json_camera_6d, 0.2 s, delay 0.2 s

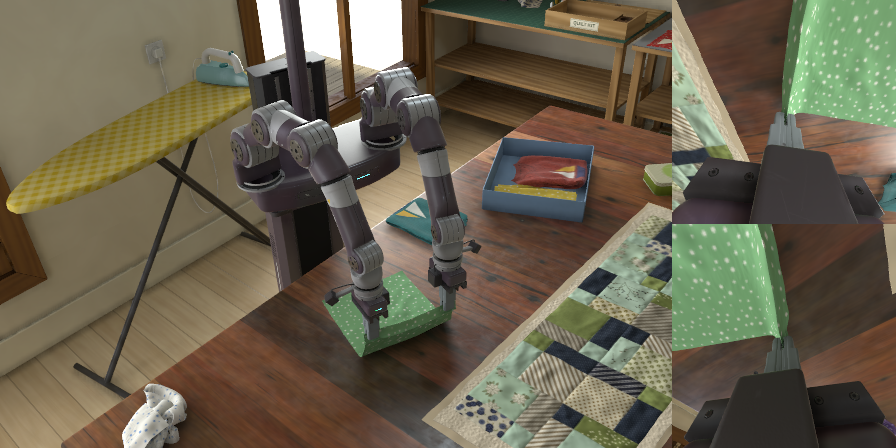R 85 258 1589, 9 83 55, 41 47 -78, 2. L 276 197 1654, 9 83 55, -41 -47 78, 2. Base. Camera 1214, -9 -82 -56
{"right": {"position": [0.085, 0.258, 1.589], "rotation": [0.906, -0.299, 0.299, 0.412, 0.471, -0.780], "gripper": 0.002}, "left": {"position": [0.276, 0.197, 1.654], "rotation": [-0.910, 0.290, -0.297, -0.406, -0.475, 0.781], "gripper": 0.002}, "base": [0.000, 0.000, 0.000]}

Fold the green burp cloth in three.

{"right": {"position": [0.067, 0.204, 1.590], "rotation": [0.906, -0.298, 0.300, 0.414, 0.478, -0.775], "gripper": 0.000}, "left": {"position": [0.258, 0.142, 1.654], "rotation": [-0.910, 0.290, -0.296, -0.406, -0.480, 0.777], "gripper": 0.000}, "base": [0.000, 0.000, 0.000]}
